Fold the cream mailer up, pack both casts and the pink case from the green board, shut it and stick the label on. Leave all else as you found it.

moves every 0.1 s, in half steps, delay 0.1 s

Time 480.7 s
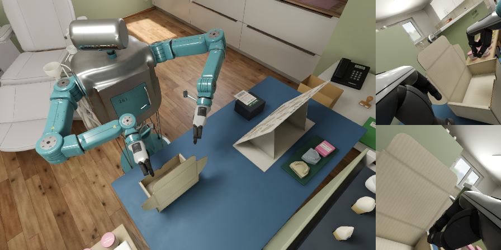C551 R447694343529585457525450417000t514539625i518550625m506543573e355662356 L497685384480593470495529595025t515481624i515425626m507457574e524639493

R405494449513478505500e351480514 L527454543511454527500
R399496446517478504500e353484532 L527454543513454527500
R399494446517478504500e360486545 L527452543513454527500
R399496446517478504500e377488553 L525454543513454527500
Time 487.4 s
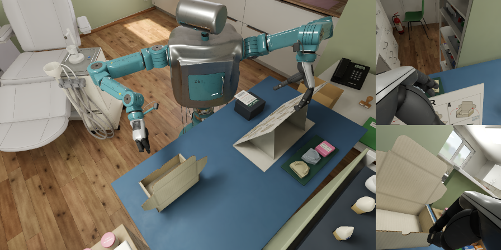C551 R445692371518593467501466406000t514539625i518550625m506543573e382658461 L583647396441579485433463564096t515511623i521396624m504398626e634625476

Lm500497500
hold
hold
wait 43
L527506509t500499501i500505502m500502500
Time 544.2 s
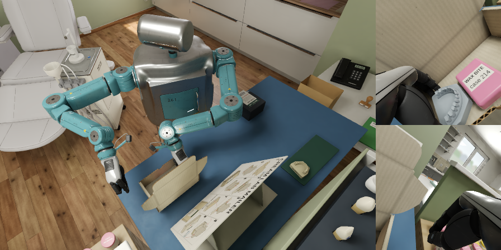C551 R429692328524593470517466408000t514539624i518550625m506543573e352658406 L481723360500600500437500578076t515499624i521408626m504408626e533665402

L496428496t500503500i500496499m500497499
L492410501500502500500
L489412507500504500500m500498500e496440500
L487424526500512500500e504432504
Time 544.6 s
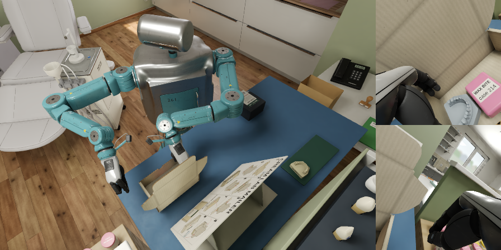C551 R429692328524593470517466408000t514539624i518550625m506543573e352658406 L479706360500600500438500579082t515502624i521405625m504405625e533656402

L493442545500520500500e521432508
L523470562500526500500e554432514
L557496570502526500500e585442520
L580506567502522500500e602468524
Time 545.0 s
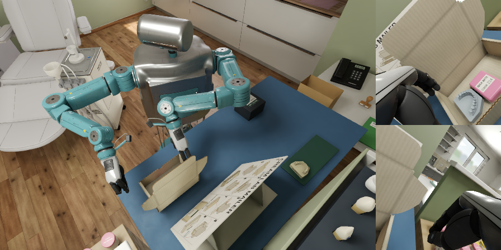C551 R429692328524593470517466408000t514539624i518550625m506543573e352657406 L483699372500600499452501588083t515502624i521404625m504404625e543642405

L589506556502516500500e602490528
L596500543502508500500e605496536
L601496534e604498544
L604496528502500500500e603498554
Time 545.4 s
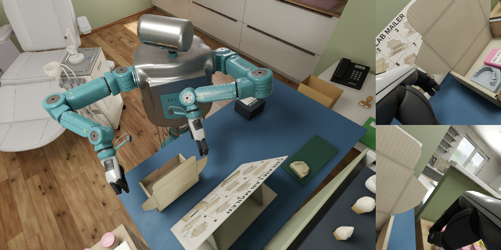C551 R429692328524592470517466408000t514539624i518550625m506543573e352658406 L503698382500600499459501591083t515502624i521404625m504404625e565640412

L605496522
L604494514
L603494504
L602494492
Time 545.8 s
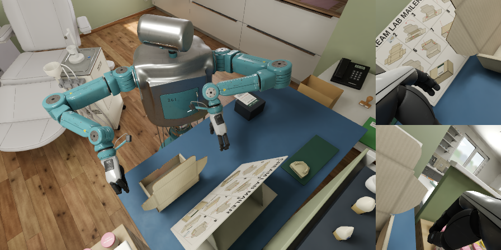C551 R429692328524592470517466408000t514539624i518550625m506543573e352658406 L525697385500600500459500591083t515502624i521404625m504404625e585642427

L603496484
L604498476
L603498470500496498500
L603496466
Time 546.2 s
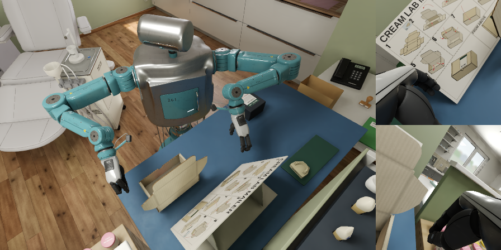C551 R429692328524593470517466408000t514539624i518550625m506543573e352658406 L546697380500600500458500591083t515502624i521404625m504404625e598646443

L601496466500498500500
L603496466500498500500
L603498466
L601498466
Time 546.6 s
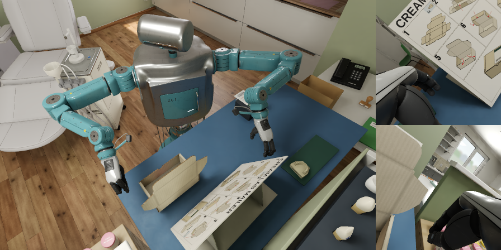C551 R429692328524593470517466408000t514539624i518550625m506543573e352658406 L568696373500600501457499590083t515502624i521404625m504404625e603650454

L601496466498498500500e507502521
L603496466
L603496466500496498500
L600496464
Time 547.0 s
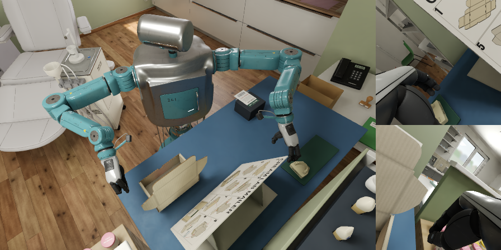C551 R429692328524593470517466408000t514539624i518550625m506543573e352657406 L590695366500600501456499590083t515502624i521404625m504404625e604651457

L596500464
L579522472498498500500
L556542483
L527534491
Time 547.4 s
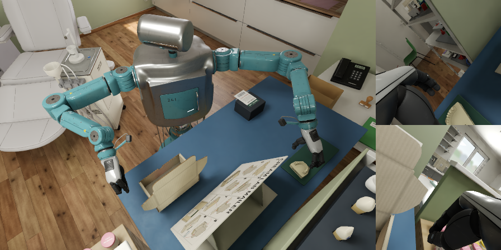C551 R429692328524593470517466408000t514539624i518550625m506543573e352657406 L606699360499600501455499589083t515502624i521404625m504404625e603653455

hold
hold
hold
hold
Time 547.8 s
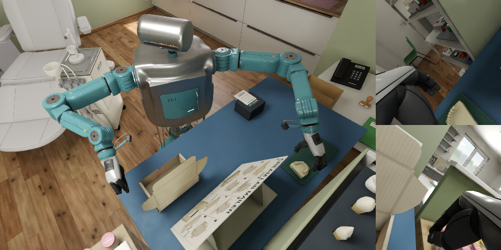C551 R429692328524593470517466408000t514539624i518550625m506543573e352657406 L607701360500600500455500589083t515502624i521404625m504404625e603654455

L502542498
L502580498500498500500e499518494
L502590498
L502572498
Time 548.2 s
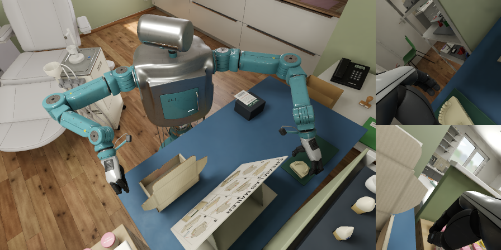C551 R429692328524593471517466407000t514539624i518550625m506543573e352658406 L608713359500600500454500589083t515502624i521404625m504404625e603657454

L500556500500498500500
L500538502
L500518500
L500506500
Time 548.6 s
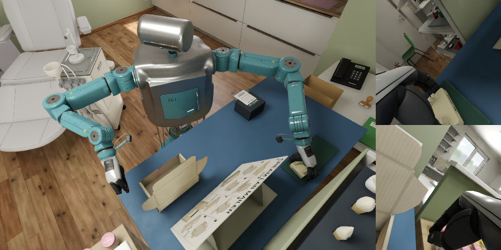C551 R429692328524593470517466408000t514539624i518550625m506543573e352658406 L608722359500600500453500588083t515502624i521404625m504405625e603660453

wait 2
Lt500496500i500505500m500503500
Lt500490500i500511500m500509500
Lt500487500i500512500m500512500
Lt500495500i500507500m500512500
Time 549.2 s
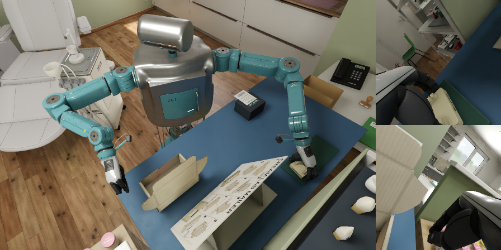C551 R429692328524593470517466408000t514539624i518550625m506543573e352658406 L608722359500600500453500588072t515496624i521412625m504408625e603660453

Lm500499500
Lt500491500i499508500m500498500
Lt501484500i499511500m500499500
Lt501482500i499512500m500502500
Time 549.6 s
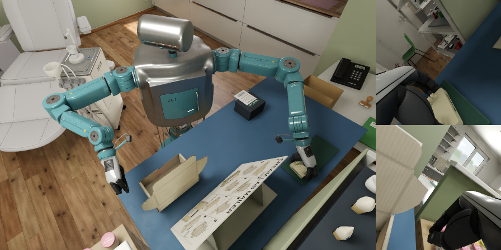C551 R429692328524593470517466408000t514539624i518550625m506543573e352658406 L608722359500600500453500588067t515495624i521413625m504411625e603660453

Lt501482499i500514500m500504500
hold
hold
L500498500
L500476500
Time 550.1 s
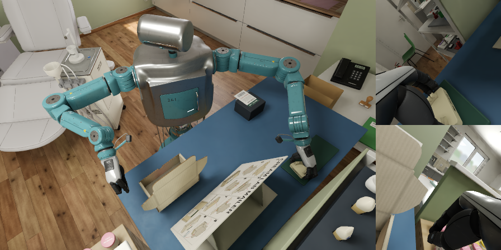C551 R429692328524593470517466408000t514539624i518550625m506543573e352658406 L608722359500600500453500588066t515494624i522413625m504412625e603660453

L500448500
L498420500
L492410503
L473422511e501466510
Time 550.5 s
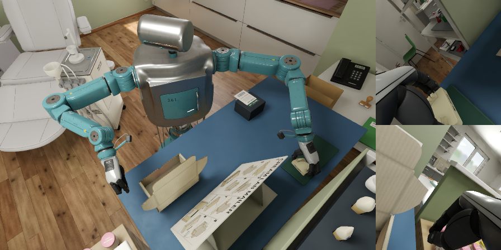C551 R429692328524593470517466408000t514539624i518550625m506543573e352658406 L607710360500600500453500588066t515493624i522413625m504412625e603656454

L450444522e504476518
L426466535e504484518
L412484541t503483499
L404488544500502500500
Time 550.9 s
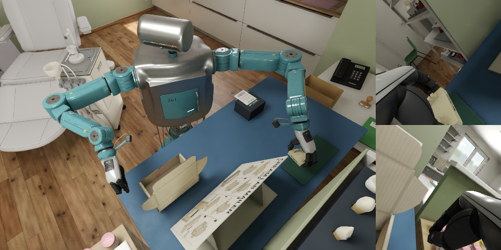C551 R429692328524593470517466408000t514539624i518550625m506543573e352657406 L595700365500600500453500588066t515493624i522413625m504412625e604652458

L403492546
L402490544
L402490544
L402490544
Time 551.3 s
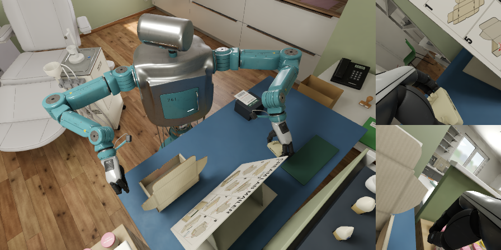C551 R429692328524593471517466408000t514539624i518550625m506543573e352657406 L575698374500600500454501589066t516494624i522413625m504412625e604651458

L402490542e488480467
L400492536
L401492530
L400490522
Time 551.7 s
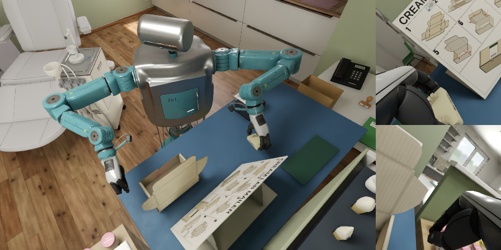C551 R429692328524593471517466407000t514539624i518550625m506543573e352658406 L555696383500600500454501589066t516494624i522413625m504412625e600647449

L401492514502496500500
L400494504502494500500e437468409
L399494496500494502500t500483499
L400492486500494502500
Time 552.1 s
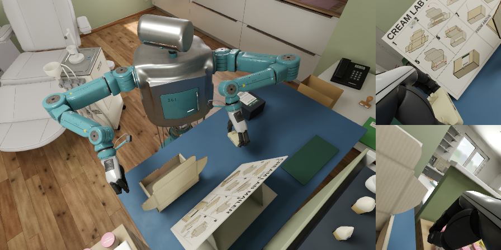C551 R429692328524593470517466408000t514539624i518550625m506543573e352657406 L534694385501600500451500587066t516494624i522413625m504412625e588642430

L399494480500494500500
L398492472500492500500e397468428
L398492470500492500500e392462440
L397492468500492500500e394472452
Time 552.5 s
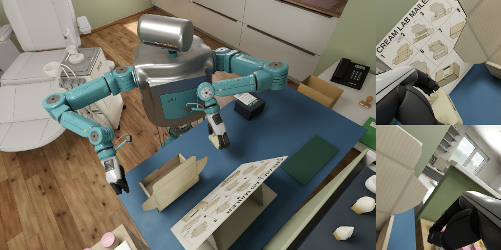C551 R429692328524593471517466407000t514539624i518550625m506543573e352657406 L512693380500600500446500584066t515493624i522413625m504412625e567636415

L397492468500492500500e394490456
L399494468500490502500e391498465
L400494470498490502500e392492477
L400492470498492500500e389492485
